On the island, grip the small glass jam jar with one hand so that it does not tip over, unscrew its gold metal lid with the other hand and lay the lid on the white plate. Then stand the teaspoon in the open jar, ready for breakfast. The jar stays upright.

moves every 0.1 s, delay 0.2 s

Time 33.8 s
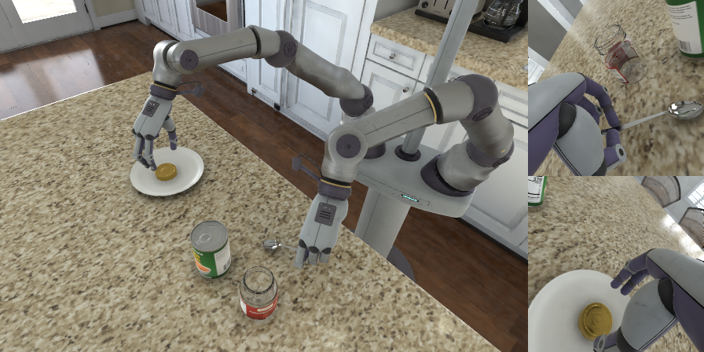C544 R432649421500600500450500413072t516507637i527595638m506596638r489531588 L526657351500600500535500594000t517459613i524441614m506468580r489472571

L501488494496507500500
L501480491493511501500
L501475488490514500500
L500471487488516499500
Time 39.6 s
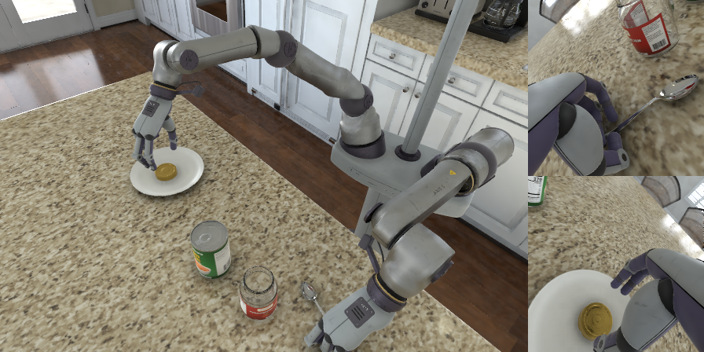C544 R432649421500600500450500413072t516507637i527595638m506596638r489531588 L536669313501600501585499552000t517464613i524434613m505463598r489469588

Lt500497500i499504501
Lt500497500
Lt500497500i499504501
Lt500501499i500500501
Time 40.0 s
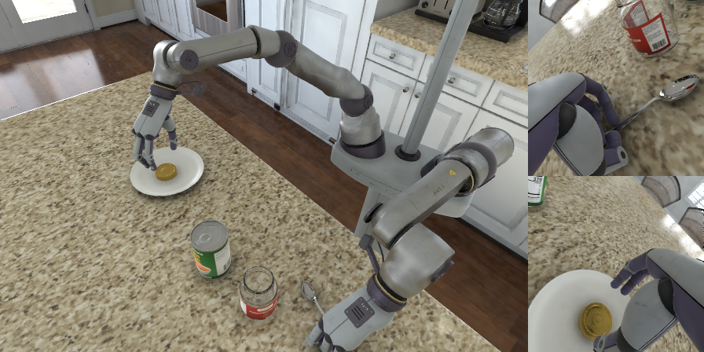C544 R432649421500600500450500413072t516507637i527595638m506596638r489531588 L536669313501600501585499552000t517461613i524439613m506463598r489469588

Lt501498498i500502499m500501498r500501498
Lm500502495r500501495
Lt501496499i500503499m500502495
Li500502499m500502495r500501495
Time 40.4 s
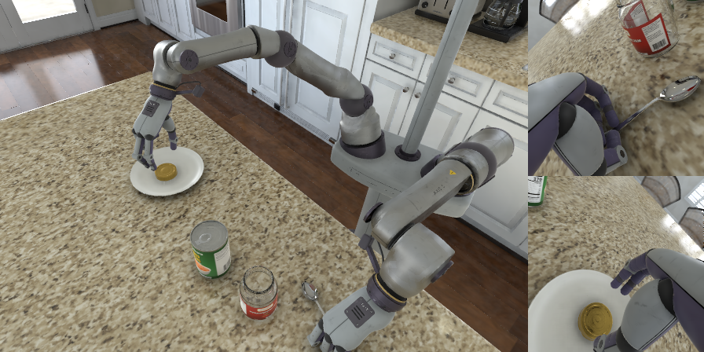C544 R432649421500600500450500413072t516507637i527595638m506596638r489531588 L536669313501600501585499552000t517461613i524441613m506464598r489470588

L500503500m500501496r500501496
Lt500498498
hold
L500502500
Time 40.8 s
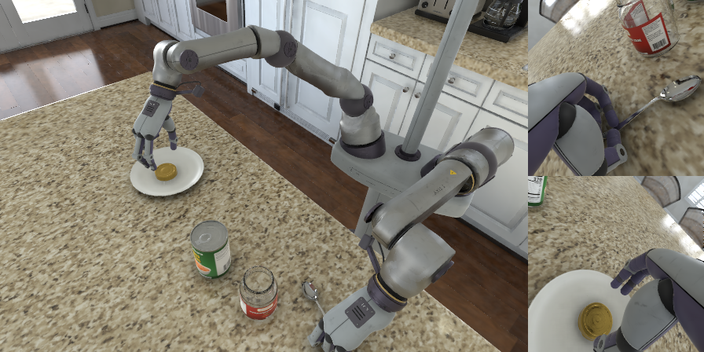C544 R432649421500600500450500413072t516507637i527595638m506596638r489531588 L536669313501600501585499552000t518459613i524441613m506466592r489471581

L500501500
L500500500499500499500
L500499500i500503499m500501498r500500499
L499498500498500499500
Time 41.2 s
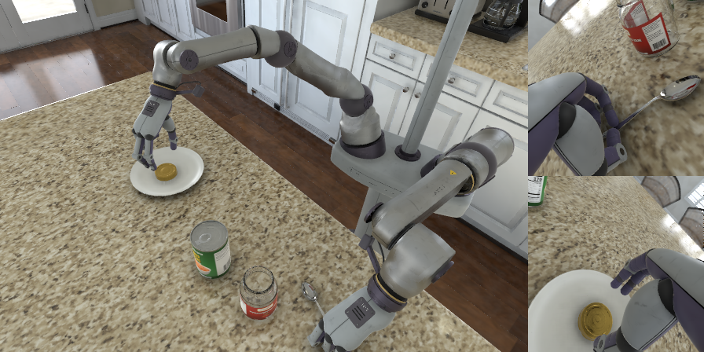C544 R432649421500600500450500413072t516507637i527595638m506596638r489531588 L536669313501600501585499552000t518459612i524441613m506466591r489471580

L499497500498500498500t500497498i500505497m500501497r500500497
L500496501497500498500t500496498i500506496m500501496r500500496
L500496500496500498500t500496499m500500496r500500496
L500495501496500498500t500495499i500504499m500500496r500500496
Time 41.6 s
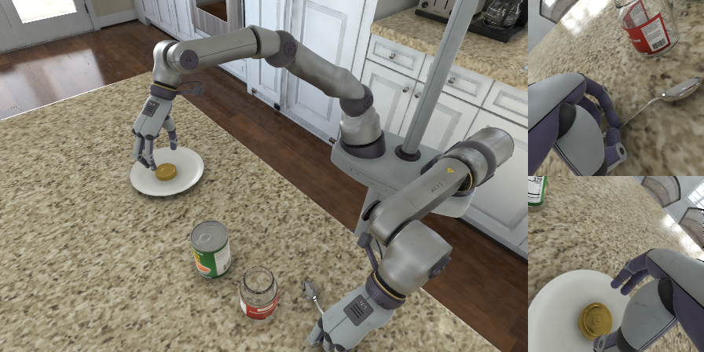C544 R432649421500600500450500413072t516507637i527595638m505596638r489531588 L536668313503600499585498552000t518458612i524442613m506467589r489471579

L499494501495500497500t500495498m500500497r500500497
L500491501492500496500t501494497i500505497m500501497r500500497
L499490502490500494500t501493496i500506496m500501497
L498486503488500493500m500500497r500501498
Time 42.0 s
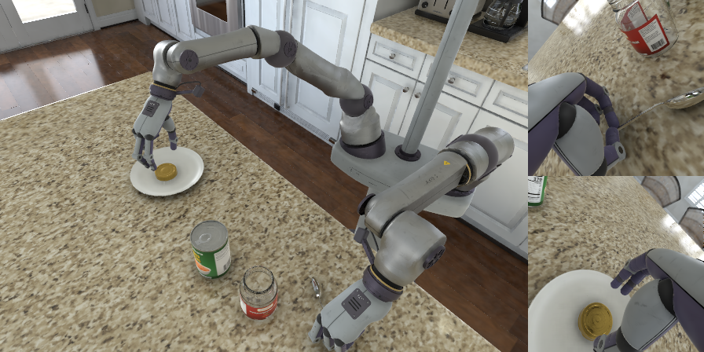C544 R432649421500600500450500413072t516507637i527595638m505596638r489531588 L536666313507600493585498552000t517457612i523445613m506467584r489471574

L497485504486500492500m500500497
L497484505484501491500
L496484506484501491500r500500499
L495484508484500491500
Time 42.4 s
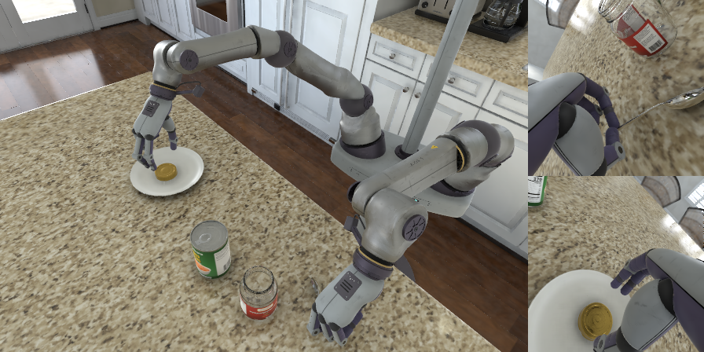C544 R432649421500600500450500413072t516507637i527595638m505596638r489531588 L536660313517596476585498553000t517457613i523445613m506468580r489472571

L495484508483500491500
L495486508484500491500
L495487508485500492500
L497492506490500495500
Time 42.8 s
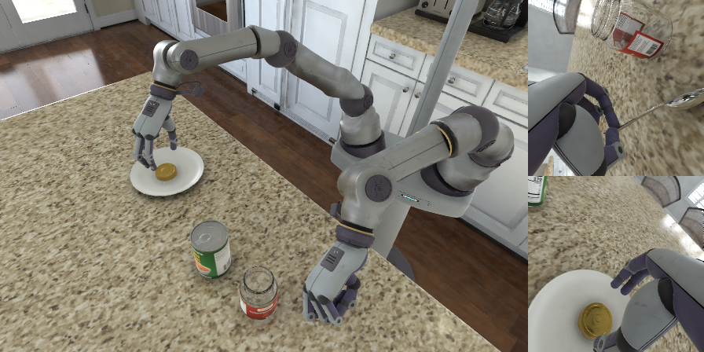C544 R432649421500600500450500413072t516507637i527595638m506596638r489531588 L534653315530584454585498553000t517457613i523445613m505468579r489472571

L498496503
L500499500499500499500
hold
hold
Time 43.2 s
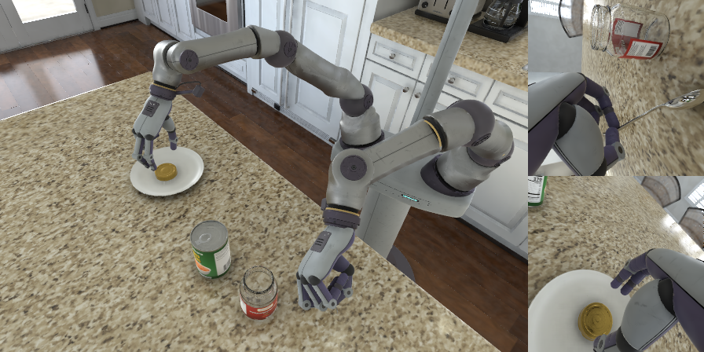C544 R432649421500600500450500413072t516507637i527595638m505596638r489531588 L533648317536573443585499553000t517457613i523445613m505468579r489472570

L499499501499501500500
L498497502496502500500
L498495505493503500500
L497493506491505500500
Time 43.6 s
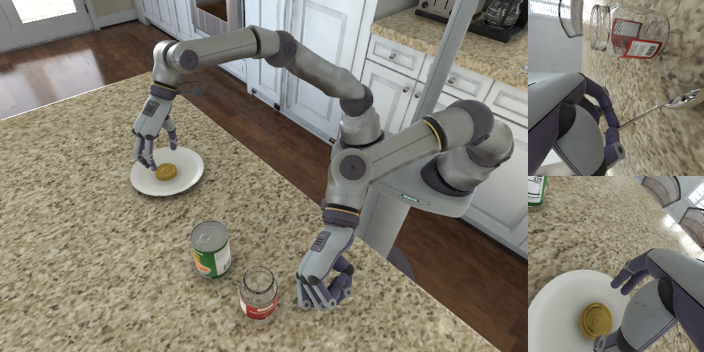C544 R432649421500600500450500413072t516507637i527595638m505596638r489531588 L533648317537573442585499553000t517457613i523445613m506468579r489472570

L497492507491505500500
L497493507490505500500
L496492508490506500500
L496491507490506499500
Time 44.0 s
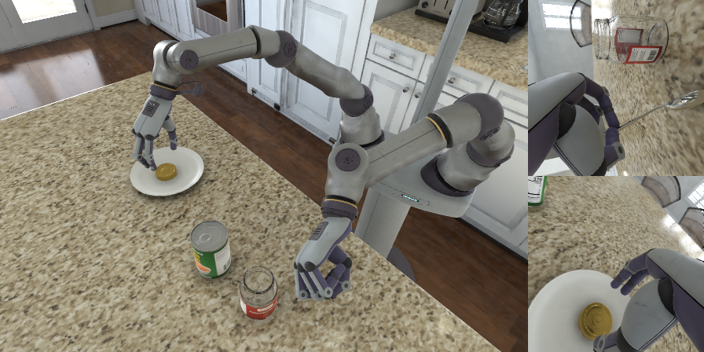C544 R432649421500600500450500413072t516507637i527595638m505596638r489531588 L532645320533565431588505547000t517457613i523445613m505468579r489472570

L496487508490506500500
L495484509489506500500
L494481509489506500500
L494481509489506499500t501494497i500507495
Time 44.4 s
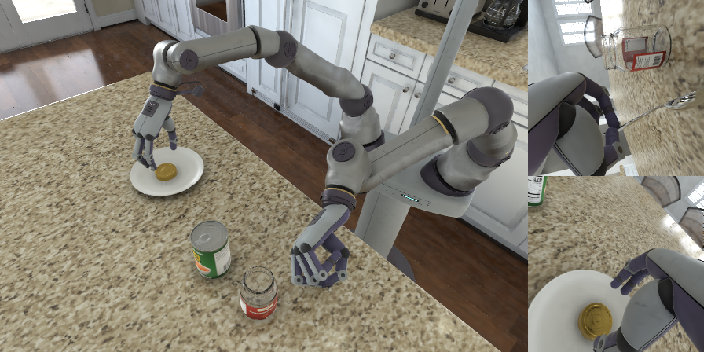C544 R432649421500600500450500413072t516507637i527595638m506596638r489531588 L530640322527553419592510538000t517457613i523445613m505468579r489472570

L494480509489505499500
L494479508488505500500
L492477507489506500500
L490475506489506500500
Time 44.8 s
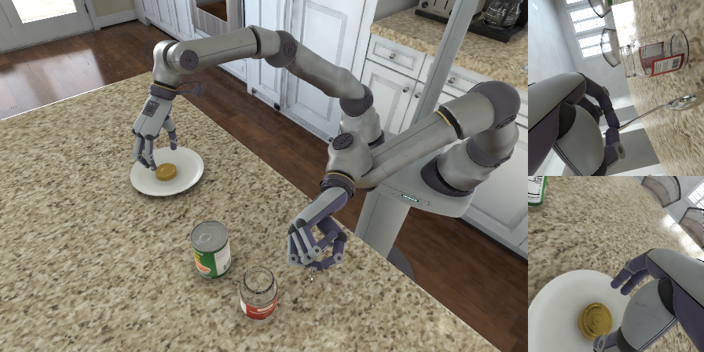C544 R432649421500600500450500413072t516507637i527595638m505596638r489531588 L527631326521538410595515528000t517457613i523445613m505468579r489472570

L487472505490505500500
L485471503491505499500
L482472502492505499500
L480475499492504500500
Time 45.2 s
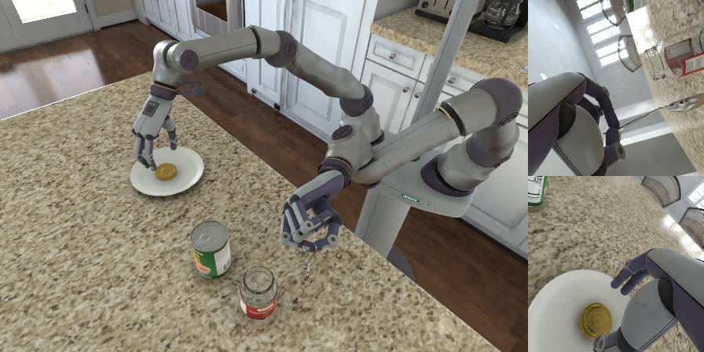C544 R432649421500600500450500413072t516507637i527595638m505596638r489531588 L522620328513522403597518517000t517457613i523445613m506468579r489472570

L476480497493503500500
L474487494495503500500
L473493493497502500500
L474498491497501500500
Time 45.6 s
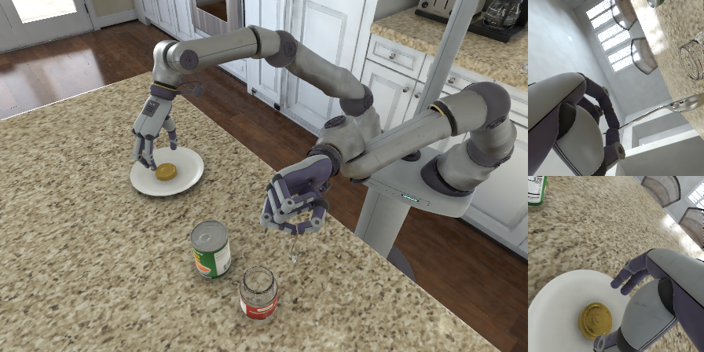C544 R432649421500600500450500413072t516507637i527595638m505596638r489531588 L513608328508511401598518510000t517457613i523445613m506468579r489472570

L478501493
L485501494499501501500
L491501497
hold
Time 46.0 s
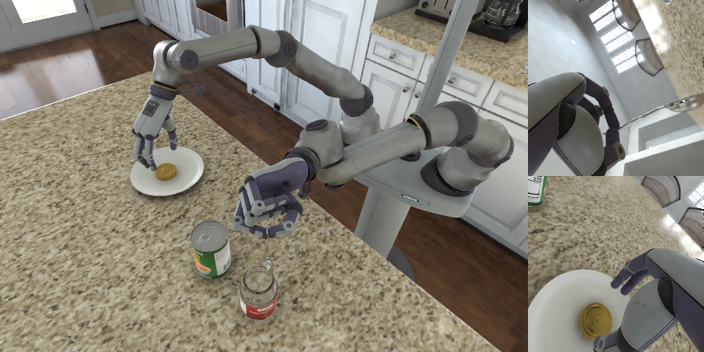C544 R432649421500600500450500413072t516507637i527595638m505596638r489531588 L502606324506507400598518508000t517457613i523445613m506468579r489472570

hold
hold
L500501498503501500500
L500502496507501500500
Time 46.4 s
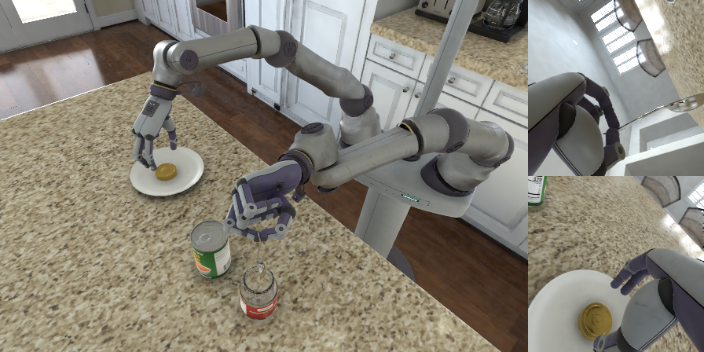C544 R432649421500600500450500413072t516507637i527595638m505596638r489531588 L500607323505507400598519507000t517457613i523445613m505468579r489472570

L499503494511501500500
L498507494512501501500
L499515496509501501500
L500524498505500500500
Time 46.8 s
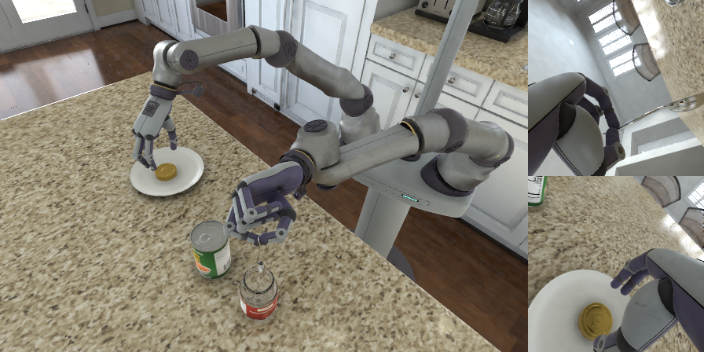C544 R432649421500600500450500413072t516507637i527595638m506596638r489531588 L500608322504517401598519507000t517457613i523445613m505468579r489472570

L500529500502500500500
L499533501
L500534501
L500533501
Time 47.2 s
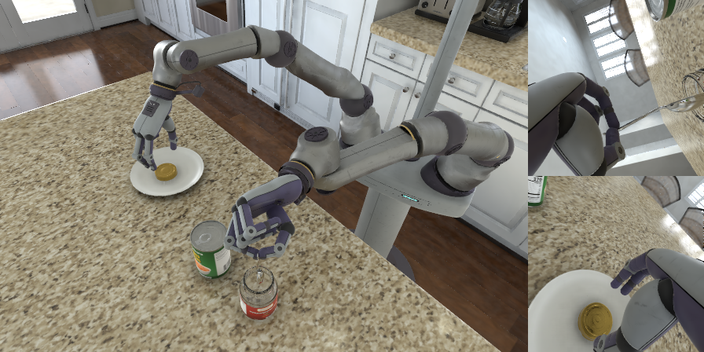C544 R432649421500600500450500413072t516507637i527595638m505596638r489531588 L499618321503525403598519508000t517457613i523445613m505468579r489472570

L500527501
L500522500
L500515500
L500511500t501495497i500505496
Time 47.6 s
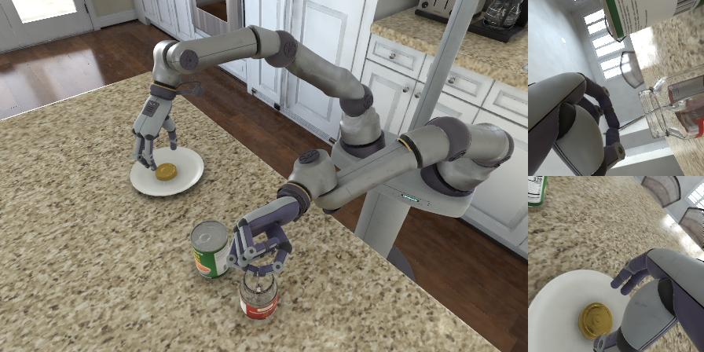C544 R432649421500600500450500413072t516507637i527595638m506596638r489531588 L499631321503525403598519508000t517457613i523445613m505468579r489472570

Lt500498499i500502499
L500502500t500501500i500499500
Lt500502500i500498500
Lt500503500i500495500m500500503r500500503
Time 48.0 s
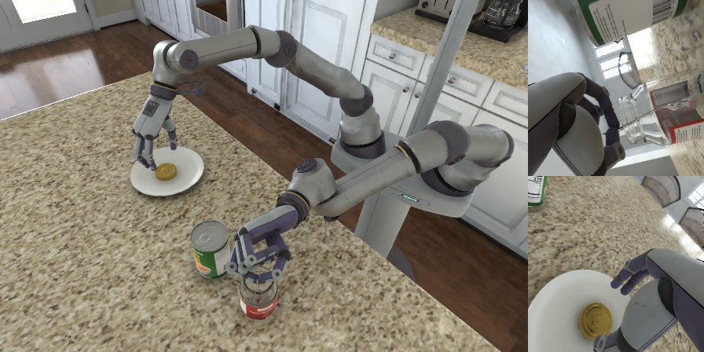C544 R432649421500600500450500413072t516507637i527595638m506596638r489531588 L499636321503525403598519508000t517457613i523445613m505468579r489472570

Lt500507499i501489501m500498510r500499509
Lt500511501i501485501m500498513r500499512
Lt500508499m500497513r500498512
Lt501505500m500497509r500498508
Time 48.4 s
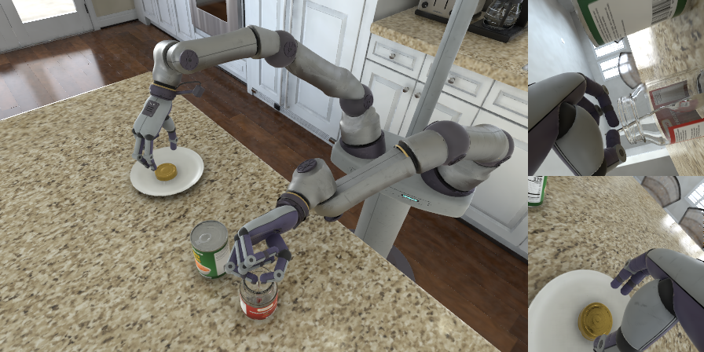C544 R432649421500600500450500413072t516507637i527595638m505596638r489531588 L499636321503526403598519508000t517461613i524440613m506468583r489472574

Lm500498506r500499505
Lr500499503
hold
hold
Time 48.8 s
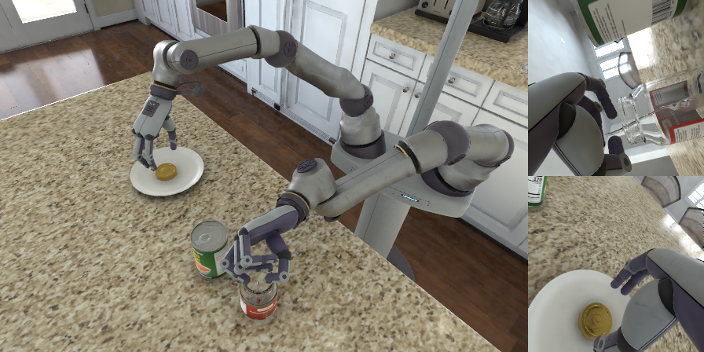C544 R432649421500600500450500413072t516507637i527595638m506596638r489531588 L499636321503526403598519508006t517469613i525428614m506464597r489470586

L500498509
L500494519m500499501
L500487528
L501483530
L500476532
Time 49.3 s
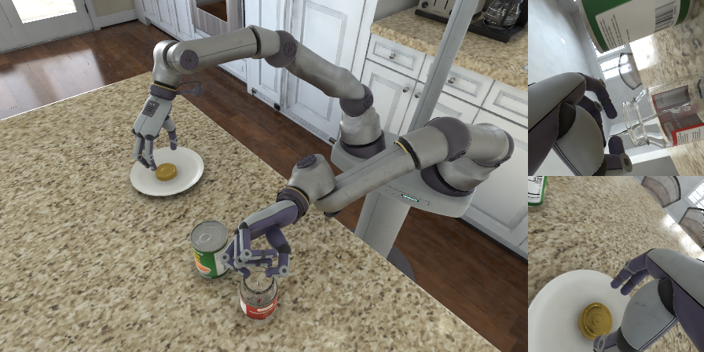C544 R432649421500600500450500413072t516507637i527595638m506596638r489531588 L499635325503525403598519508007t517469613i525428614m505464598r489469588

L500473529
L500476522
L500485515
L500493507
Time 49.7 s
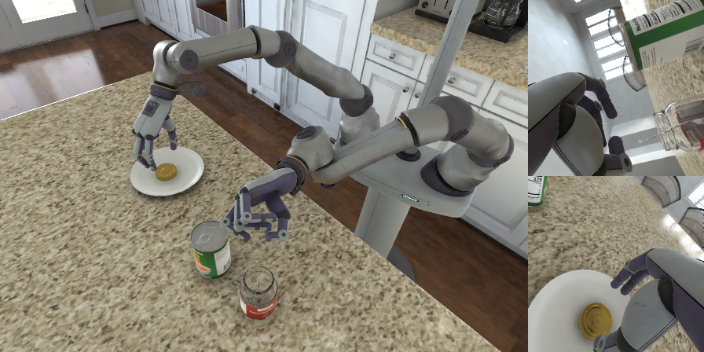C544 R432649421500600500450500413072t516507637i527595638m505596638r489531588 L499625338503525403598519508007t517469613i525428614m506463599r489469588

L500498502
hold
hold
hold
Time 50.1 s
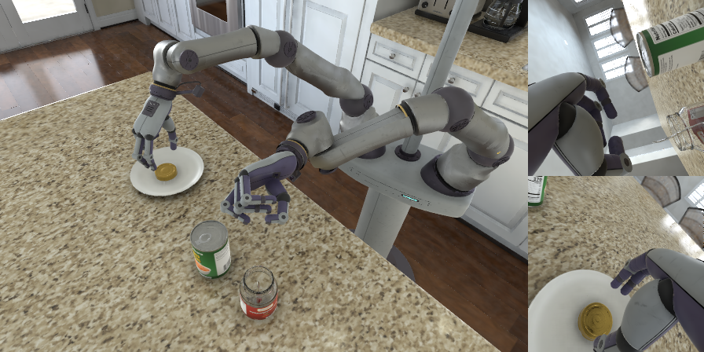C544 R432649421500600500450500413072t516507637i527595638m506596638r489531588 L499621342503526403598519508007t517469613i525428614m505463599r489469588

hold
hold
hold
hold
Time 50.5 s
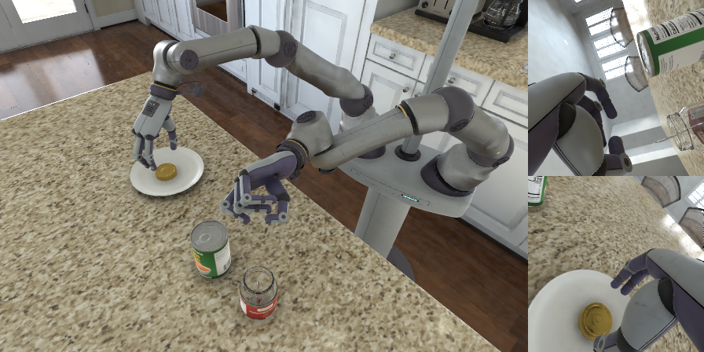C544 R432649421500600500450500413072t516507637i527595638m506596638r489531588 L499621342503526403598519508007t517469613i525428614m506463599r489469588

hold
hold
hold
hold
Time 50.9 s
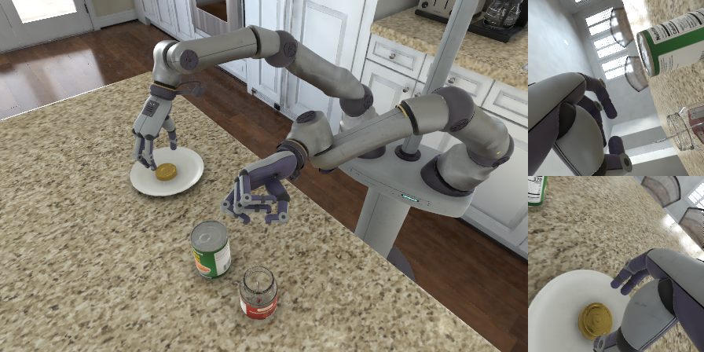C544 R432649421500600500450500413072t516507637i527595638m505596638r489531588 L499621342503526403598519508007t517469613i525428614m506463599r489469588

done
